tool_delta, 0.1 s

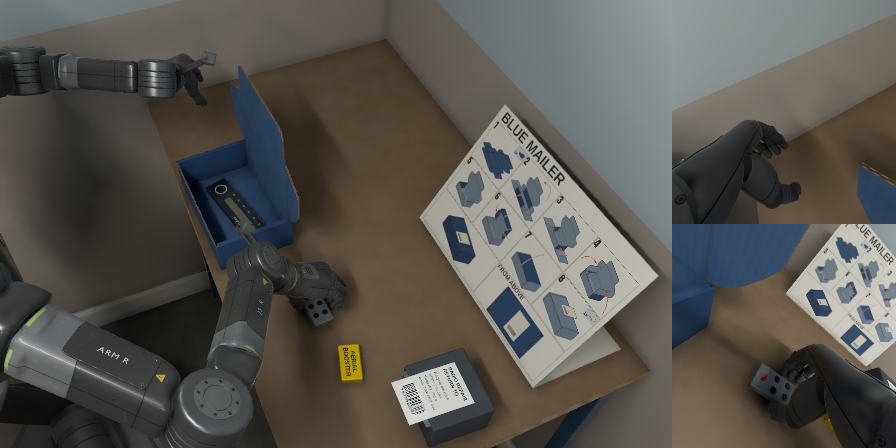R -41 1064 666, 0 100 0, 89 0 45, 43, tips 15 19 124, 21 76 125, 4 78 125, -12 77 122, -27 79 109. L -299 949 1137, 26 92 28, 29 20 -94, 52, tips 15 -13 124, 21 -80 126, 4 -80 125, -13 -80 121, -28 -82 109. Base. Camera 1941, 0 78 62, 100 0 0

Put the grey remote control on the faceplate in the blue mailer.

R500500500500500500497t500501500i500498500m500499500r500498500l500498500 L500500500500500500501t500500500m500500500r500500500l500500500
